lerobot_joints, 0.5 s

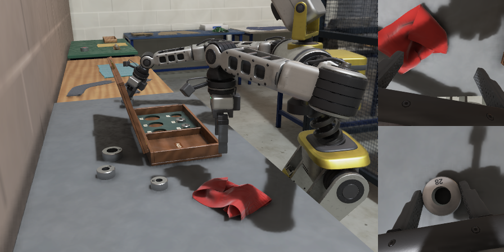R joints 88 40 -101 37 90 -50 15, 684 -462 38, 52 -14 -84, -25 -97 0, 57. L joints 120 76 -105 129 -76 96 -127, 321 289 132, 0 0 -100, 0 -100 0, 110. Torso joints 359. Base. Camera 394 1138 470, 1 -94 -34, -100 0 -2
{"right_j1.pos": 88.3, "right_j2.pos": 39.8, "right_j3.pos": -100.5, "right_j4.pos": 37.0, "right_j5.pos": 90.5, "right_j6.pos": -50.1, "right_j7.pos": 14.5, "right_grip.pos": 51, "left_j1.pos": 119.7, "left_j2.pos": 75.7, "left_j3.pos": -105.0, "left_j4.pos": 128.7, "left_j5.pos": -75.7, "left_j6.pos": 96.3, "left_j7.pos": -127.2, "left_grip.pos": 100, "t1.pos": 359.2, "forward.pos": 0.0, "left.pos": 0.0, "turn_left.pos": 0.0}

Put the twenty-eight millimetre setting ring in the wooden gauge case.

{"right_j1.pos": 99.3, "right_j2.pos": 48.3, "right_j3.pos": -107.0, "right_j4.pos": 65.5, "right_j5.pos": 80.6, "right_j6.pos": -55.9, "right_j7.pos": 36.9, "right_grip.pos": 44, "left_j1.pos": 119.7, "left_j2.pos": 75.8, "left_j3.pos": -105.1, "left_j4.pos": 128.7, "left_j5.pos": -75.8, "left_j6.pos": 96.3, "left_j7.pos": -127.2, "left_grip.pos": 100, "t1.pos": 359.8, "forward.pos": 0.0, "left.pos": 0.0, "turn_left.pos": 0.0}
